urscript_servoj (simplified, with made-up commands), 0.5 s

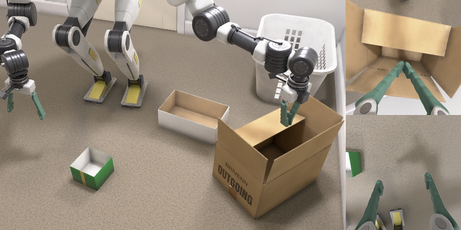R joints 44 5 -16 95 -34 -95 50, 498 -208 245, -1 -12 -99, 0 -99 12, 124. L joints 67 29 51 58 16 -93 -28, 470 809 343, -1 0 -100, -70 71 0, 0. Torso joints 73. Camera 1455 588 1176, -74 -14 -66, -19 98 0
right: servoj([0.7766, 0.0833, -0.2762, 1.6565, -0.6014, -1.6495, 0.8803])
right: rq_move(0)
left: servoj([1.1663, 0.5114, 0.8950, 1.0086, 0.2735, -1.6268, -0.4918])
left: rq_move(255)
set_torso([0.073])

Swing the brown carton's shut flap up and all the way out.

right: servoj([0.7651, 0.1049, -0.3061, 1.6886, -0.5364, -1.6387, 0.8494])
left: servoj([1.1579, 0.4995, 0.9309, 1.0424, 0.2242, -1.6333, -0.4679])
set_torso([0.024])
